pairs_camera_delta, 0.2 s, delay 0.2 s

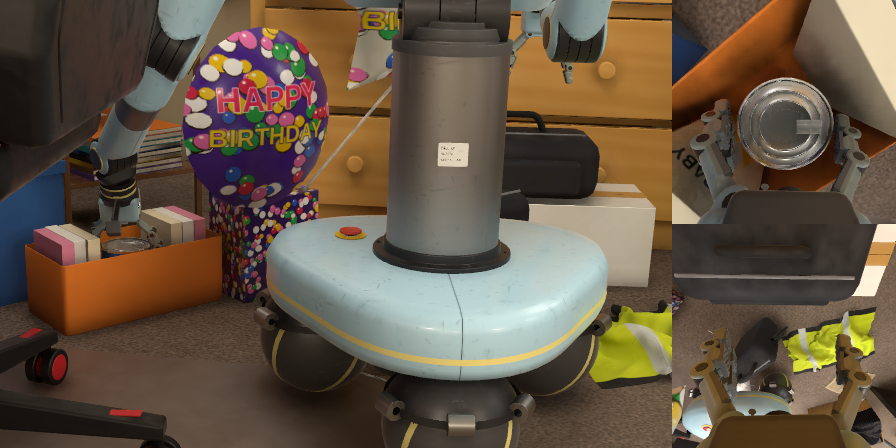R 391 -276 2126, -2 96 27, 100 2 1, 104. L -392 64 2029, -2 82 57, 100 1 2, 103. Camera 725, 2 -96 -28

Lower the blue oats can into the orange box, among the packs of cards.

R: position x=+1 y=+0 z=+0 | L: position x=+1 y=-15 z=-5 rotation rx=-0.9 ry=+0.0 rz=+0.1 grip=+1
